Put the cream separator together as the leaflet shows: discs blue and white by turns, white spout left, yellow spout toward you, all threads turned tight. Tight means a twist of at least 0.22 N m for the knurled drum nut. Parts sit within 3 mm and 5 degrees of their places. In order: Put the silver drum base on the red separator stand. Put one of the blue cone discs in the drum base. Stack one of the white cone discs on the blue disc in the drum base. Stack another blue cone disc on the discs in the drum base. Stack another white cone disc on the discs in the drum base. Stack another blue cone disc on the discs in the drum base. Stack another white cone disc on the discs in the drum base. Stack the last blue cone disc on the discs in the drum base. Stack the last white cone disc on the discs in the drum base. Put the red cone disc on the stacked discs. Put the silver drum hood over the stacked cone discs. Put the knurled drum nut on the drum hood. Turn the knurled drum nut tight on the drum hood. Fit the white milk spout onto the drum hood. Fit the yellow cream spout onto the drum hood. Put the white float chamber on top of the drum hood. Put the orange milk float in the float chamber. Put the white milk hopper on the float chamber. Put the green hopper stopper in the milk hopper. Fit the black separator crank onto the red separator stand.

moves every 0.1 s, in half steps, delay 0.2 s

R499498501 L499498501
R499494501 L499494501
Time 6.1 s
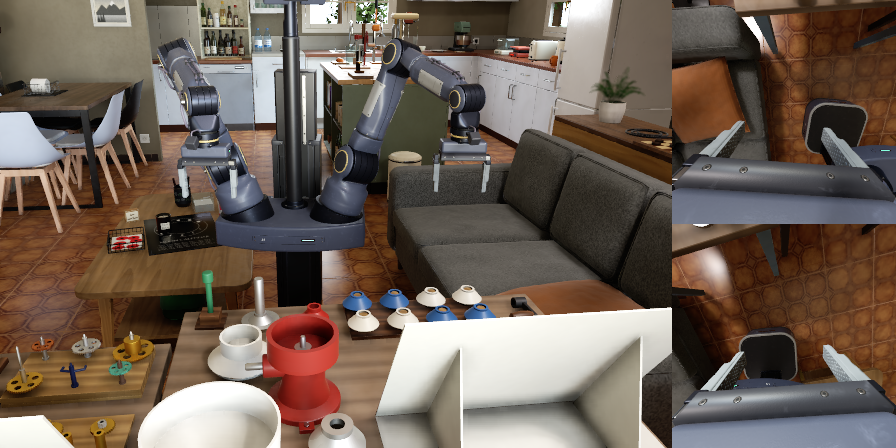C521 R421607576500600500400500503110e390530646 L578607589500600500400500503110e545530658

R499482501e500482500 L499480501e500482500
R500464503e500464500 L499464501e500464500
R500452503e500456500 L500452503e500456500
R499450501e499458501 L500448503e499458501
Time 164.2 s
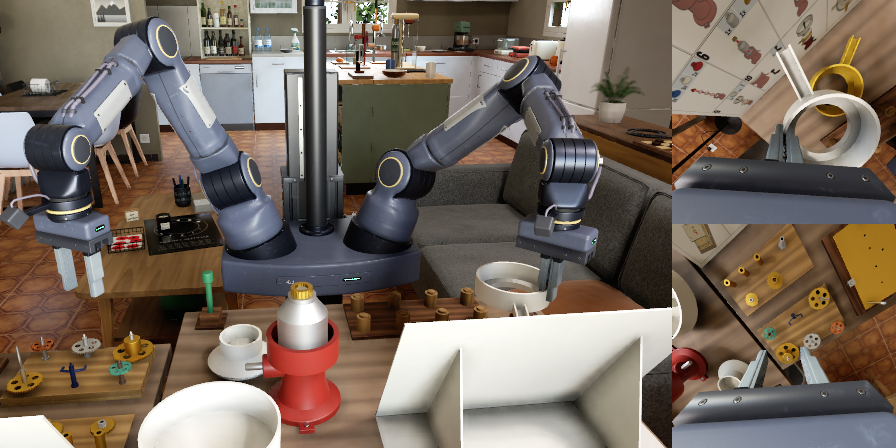C521 R397605448500600500408500539047e411515519 L583609453500600499420501560002e592531529

L424474503501462501500e478488488
L424476503500462500500e474488487
L424476503500464500500
L424474503499464501500
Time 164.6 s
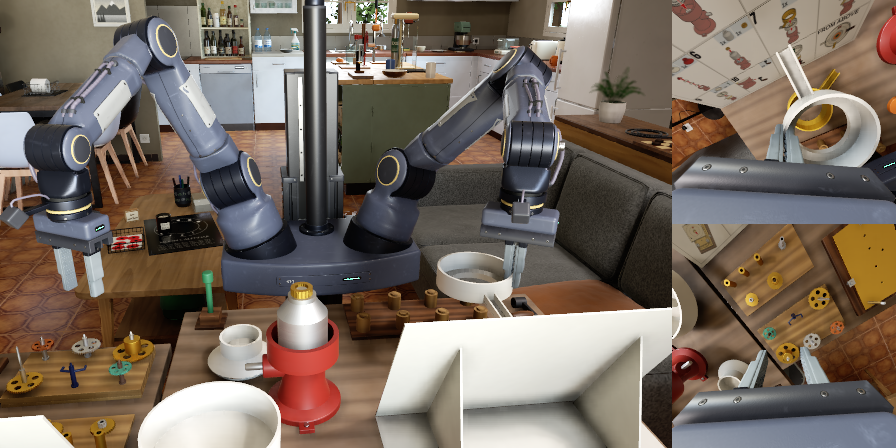C521 R397605448500600500408500539047e411515519 L567603453501600500406501535002e587528527

L425474504499462501500
L427474503501464501500
L424474503501464501500
L427476503500464500500
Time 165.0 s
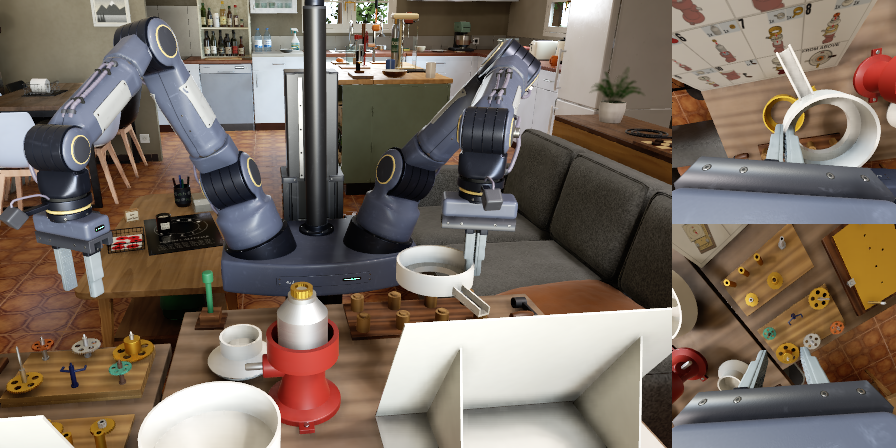C521 R397605448500600500408500539047e411515519 L550598454501600499400501507002e579524524

L427476503499464501500
L425476504499464501500
L427474503500462500500e465498476
L427474503500462500500e464502475
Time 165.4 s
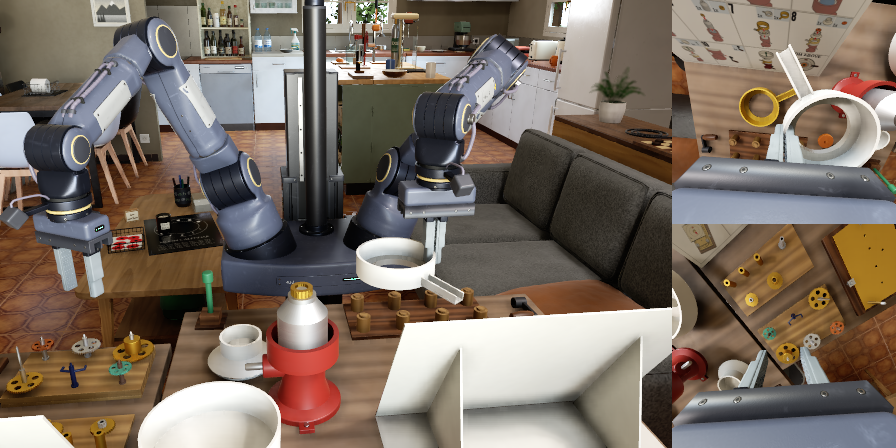C521 R397605448500600500408500539047e411515519 L534593454500600500402500480002e572522520

L424476503499464501500e459500476
L424476503499464501500
L424474503499462501500
L427476503500462500500
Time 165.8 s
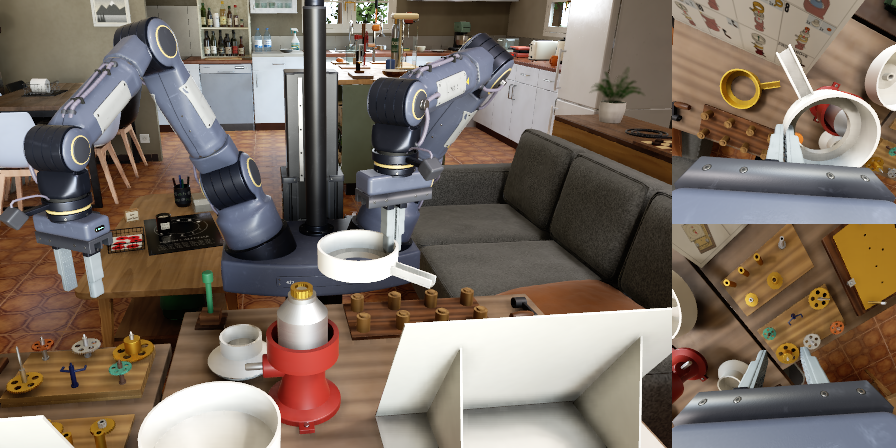C521 R397605448500600500408500539047e411515519 L519588454501600500410501456002e565522517

L431480504500464500500
L436488504499464501500
L448504503499464501500
L460520502499464501500
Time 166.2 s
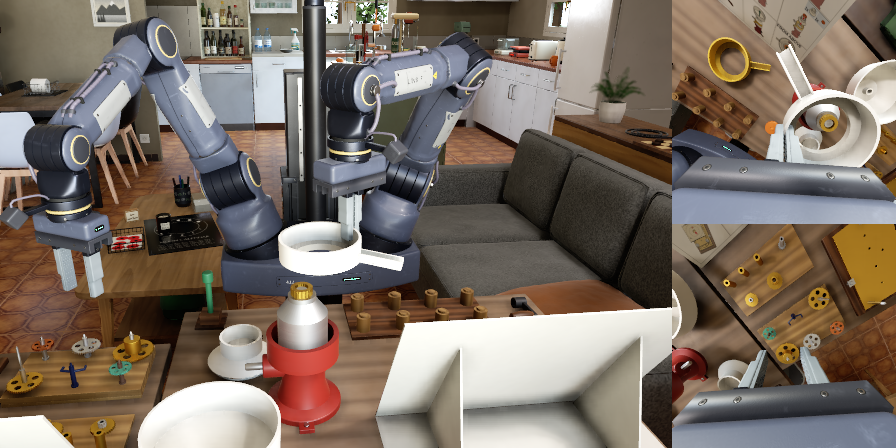C521 R397605448500600500408500539047e411515519 L502583454501600500426501432002e554522512

L476532502499468501500
L489536503500474500500
L497526503500484500500e500508489
L501510501499494501500
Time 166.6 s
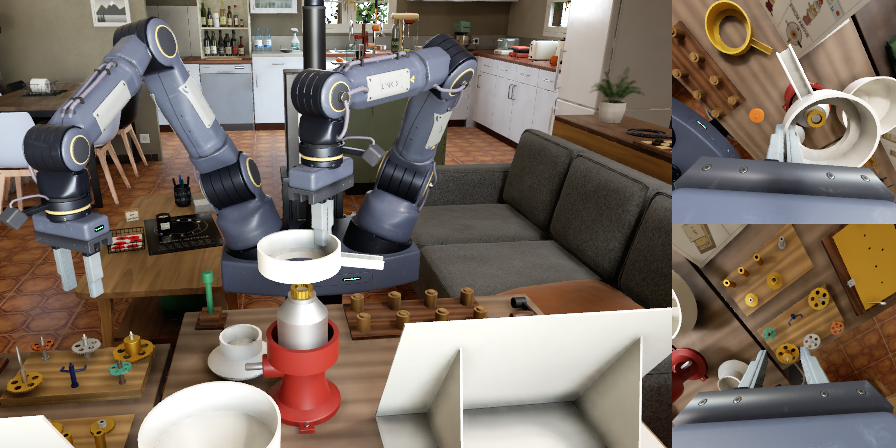C521 R397605448500600500408500539047e411515519 L493588454501600500449500414002e547523510

L503502503499498501500
hold
hold
L501498501
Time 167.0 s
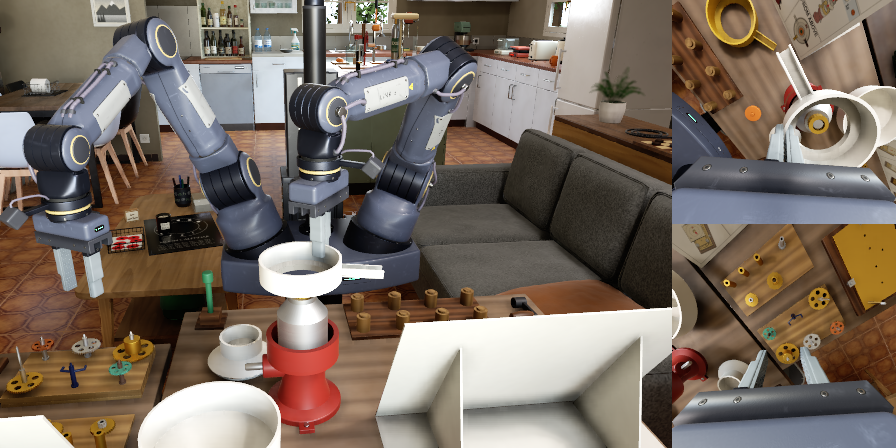C521 R397605448500600500408500539047e411515519 L493591454500600500454500411002e548524509

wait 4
L503498503
hold
L503498503
hold
hold
L501512501499498499500
L501530501
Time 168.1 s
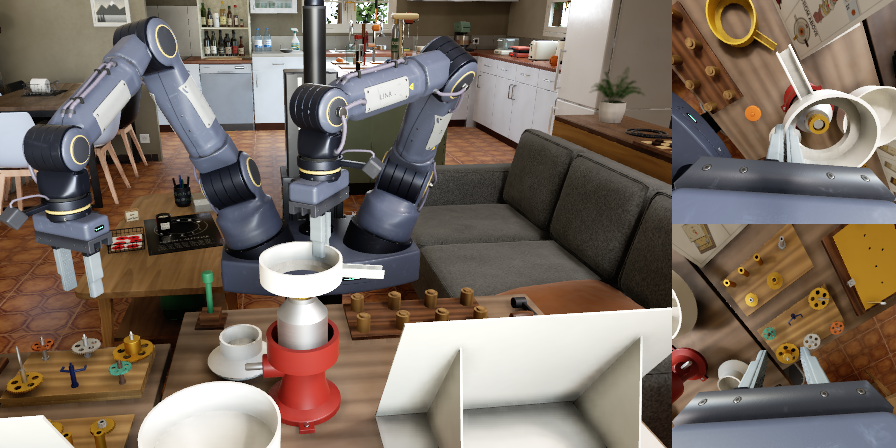C521 R397605448500600500408500539047e411515519 L493591454500600500454500411002e548523509

L501548501
L503558503
L503564503
L501562501
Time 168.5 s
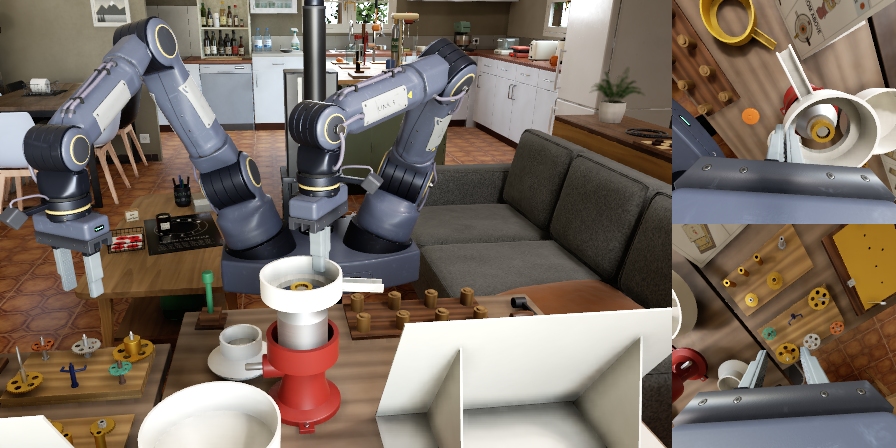C521 R397605448500600500408500539047e411515519 L493601454501600500454500411002e548525507

L501550501
L503538503
L500526503
L500518503
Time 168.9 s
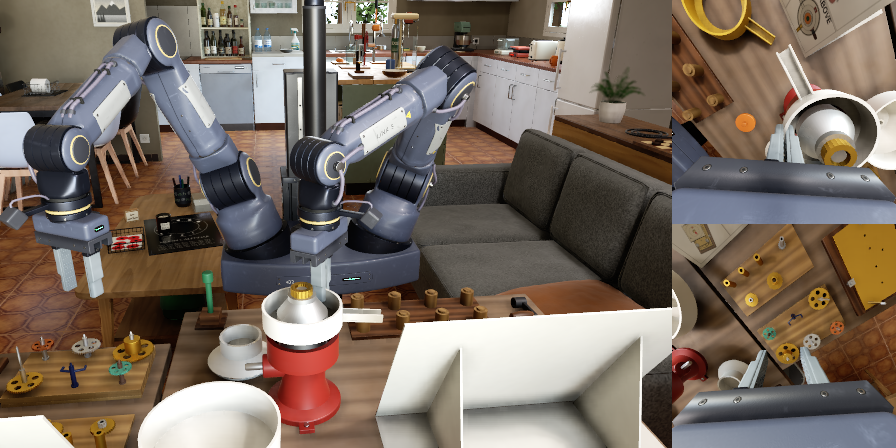C521 R397605448500600500408500539047e411515519 L493613454501600500454500411002e547528504

L501508501
hold
L503500503
hold
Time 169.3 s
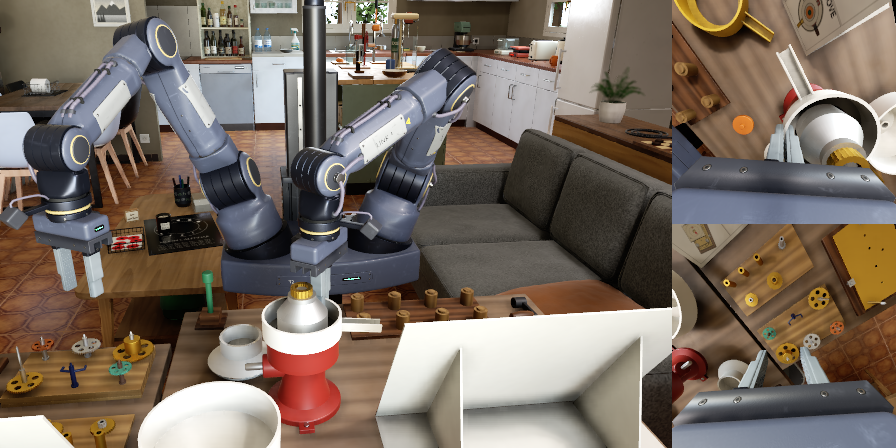C521 R397605448500600500408500539047e411515519 L493615454500600499454500411002e547529503

L503500503500500497512
hold
hold
L501500501
hold
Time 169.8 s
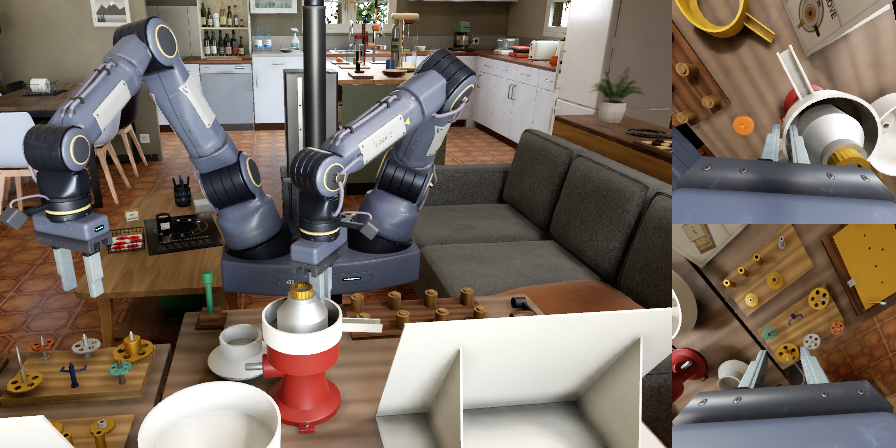C521 R397605448500600500408500539047e411515519 L493616454501600500454500411014e547529503

hold
L501480501e507500501
L504458501500500500514
L514436502500498500500
L528428502500496500500
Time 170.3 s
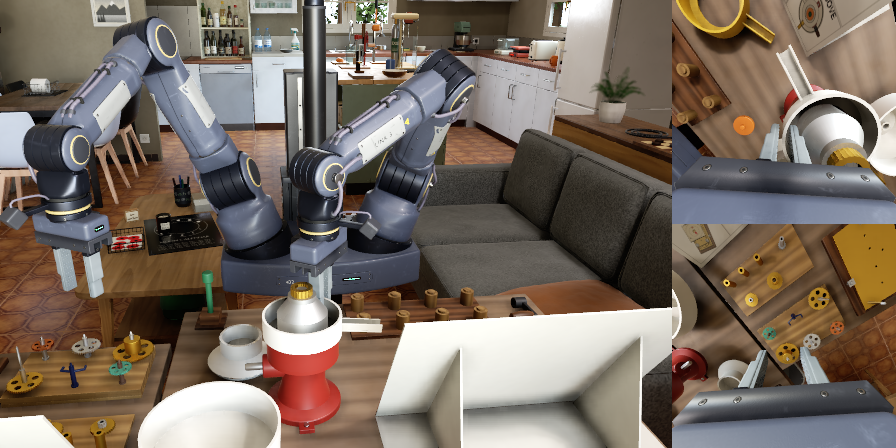C521 R397605448500600500408500539047e411515519 L493613454502600500454500411014e547528504

L558458499501494501500
L588494497501494501500
L600520495
L597530495500496500500e554502515
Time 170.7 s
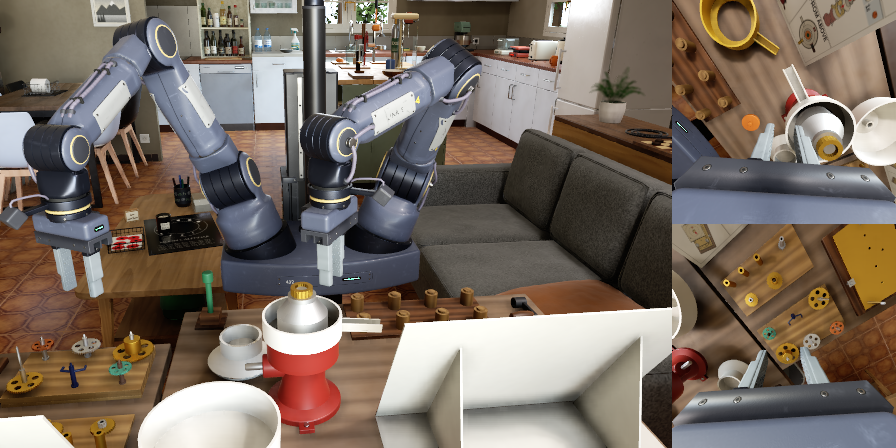C521 R397605449500600500408500539047e411515519 L502602453501600500457500410028e555524510

L597534495e553506513
L593532496500496500500e546506515
L596532496500496500500
L595536495500496500500
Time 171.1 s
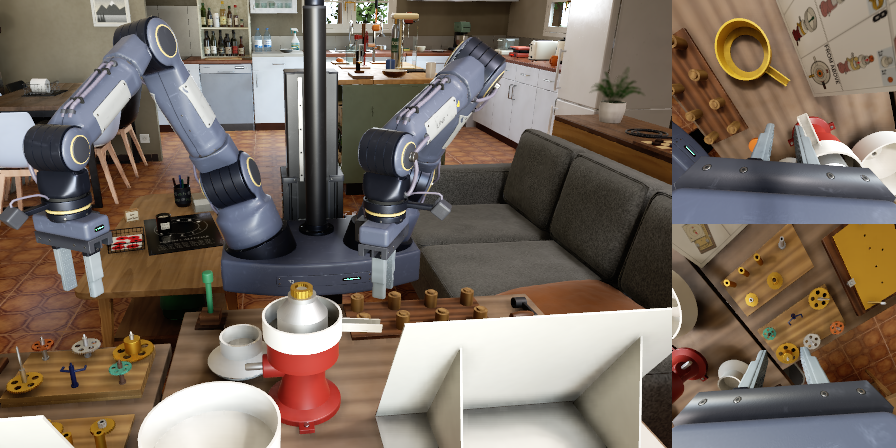C521 R397605448500600500408500539047e411515519 L523609452501600500460500408028e566524514

L586548495500496500500
L576562497500494500500
L559574498500494500500
L541580500500496500500
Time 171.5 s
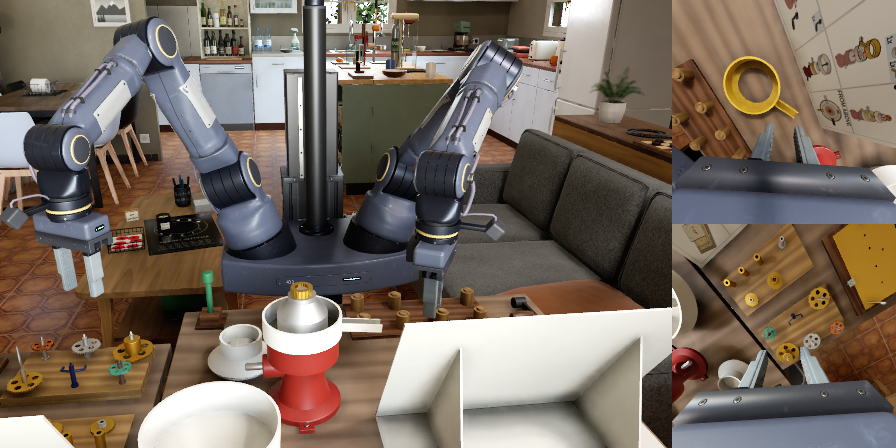C521 R397605448500600500408500539047e411515519 L541617451501600500462500407028e572526515

L523570502
L509550502499498501500e511524480
L501526501e508516488
L501508501
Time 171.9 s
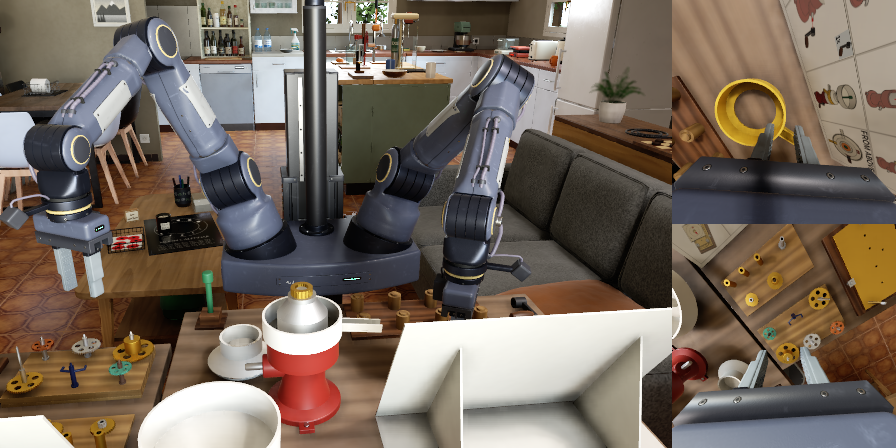C521 R397605448500600500408500539047e411515519 L551634450500600501465501406028e575532511

hold
hold
hold
L499510501
L499522501
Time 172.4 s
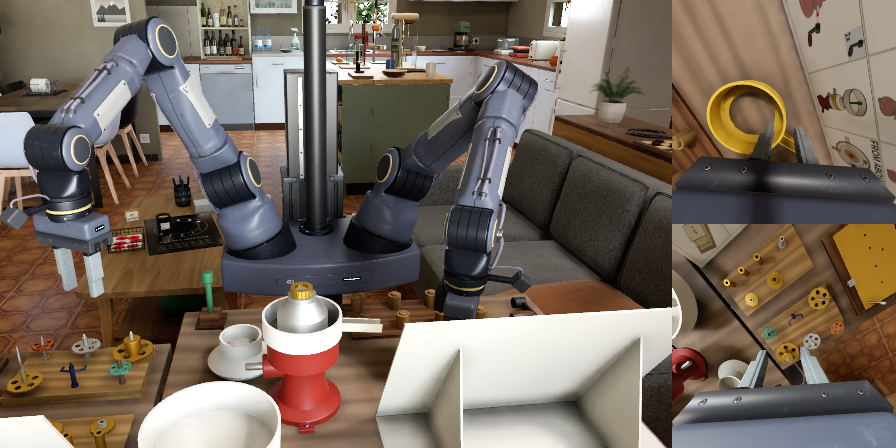C521 R397605448500600500408500539047e411515519 L551637450500600500466500406028e577534510

L500532503
L500534503
L500530503
L500524503
